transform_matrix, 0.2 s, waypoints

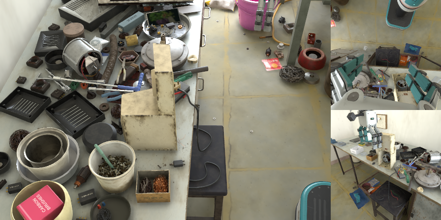R 532 -132 389, 0 0 -100, 0 100 0, 120. Camera 526 963 1114, 21 -65 -73, -96 -26 -5
matrix: -1.000 0.000 -0.001 0.532 0.000 1.000 0.000 -0.132 0.001 0.000 -1.000 0.389; gripper: 0.120

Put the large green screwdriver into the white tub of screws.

stay
